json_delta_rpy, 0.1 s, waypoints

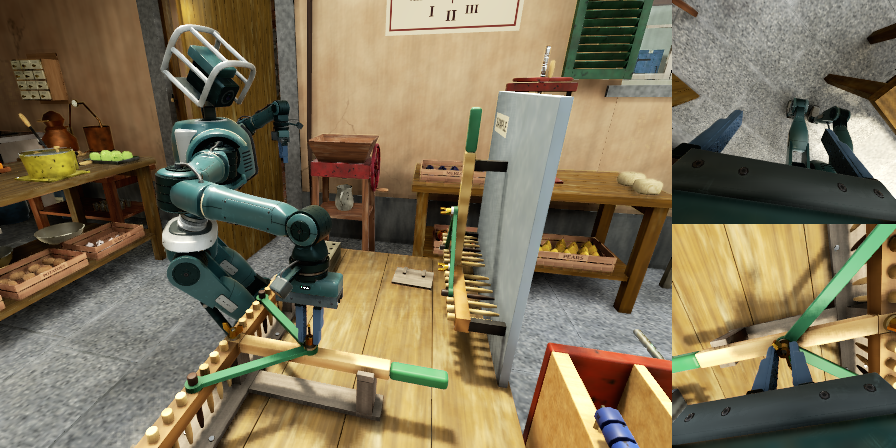R 189 -753 147, -5 -9 -99, -86 50 0, 17. L 298 280 278, 0 0 -100, 0 -100 0, 110. Base. Camera 93 -1266 571, 26 89 -37, 96 -28 -1

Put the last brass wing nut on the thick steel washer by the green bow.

{"right": {"position": {"x": -0.1, "y": -0.4, "z": -2.1}, "rotation": {"roll": 0.1, "pitch": -0.3, "yaw": 0.7}, "grip": 0.24}, "left": {"position": {"x": 0.4, "y": -1.3, "z": 0.7}, "rotation": {"roll": 0.0, "pitch": -0.2, "yaw": 0.0}}, "base": {"forward": 0.2, "left": -0.1, "turn_left": 0.0}}
